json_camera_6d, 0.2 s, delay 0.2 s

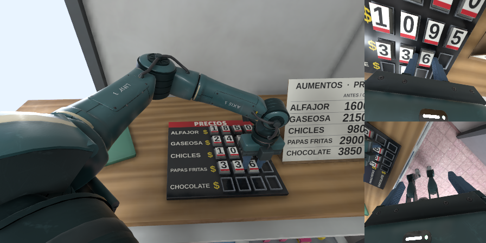R 335 107 238, 0 76 64, 76 42 -49, 110. L 227 139 572, 1 76 65, 100 -4 3, 36. Base. Head 40 40. Camera 508, 0 -77 -64
{"right": {"position": [0.335, 0.107, 0.238], "rotation": [0.645, -0.492, 0.585, 0.764, 0.416, -0.493], "gripper": 0.110}, "left": {"position": [0.227, 0.139, 0.572], "rotation": [-0.050, -0.648, 0.760, 0.999, -0.042, 0.030], "gripper": 0.036}, "base": [0.000, 0.000, 0.000], "head": [0.699, 0.700]}

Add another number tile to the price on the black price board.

{"right": {"position": [0.335, 0.107, 0.238], "rotation": [0.645, -0.492, 0.585, 0.764, 0.416, -0.493], "gripper": 0.110}, "left": {"position": [0.226, 0.119, 0.557], "rotation": [-0.050, -0.647, 0.761, 0.999, -0.043, 0.029], "gripper": 0.036}, "base": [0.000, 0.000, 0.000], "head": [0.699, 0.700]}
